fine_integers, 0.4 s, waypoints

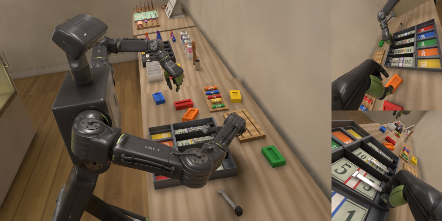R 497 11 40, -3 1 -100, 1 100 1, 4, tips 16 34 124, 16 60 125, 7 45 62, -10 43 56, -22 42 51. L 354 338 183, 0 -1 -100, -63 78 0, 14, tips 15 -26 124, 16 -68 125, 6 -43 74, -10 -41 66, -21 -39 60. Base. Camera 249 -911 847, 3 85 -53, 99 -12 -12
49658,1051,3994,-158,-31067,-174,369,1580,3379,12363,1557,5998,12521,654,4498,6229,-993,4299,5636,-2177,4163,5140,35379,33815,18264,10438,-29585,91,1437,1513,-2605,12389,1557,-6761,12503,622,-4324,7391,-969,-4054,6579,-2111,-3948,5968,0,0,0

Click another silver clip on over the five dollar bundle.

49547,1013,2958,-163,-31061,-156,0,2031,6666,10781,2250,2672,10806,650,4499,6218,-1003,4324,5626,-2112,4078,5206,35362,33733,18293,10404,-29599,45,1462,1508,-2592,12388,1547,-6736,12497,581,-4385,7398,-971,-4054,6577,-2090,-3949,5983,14,-13,0
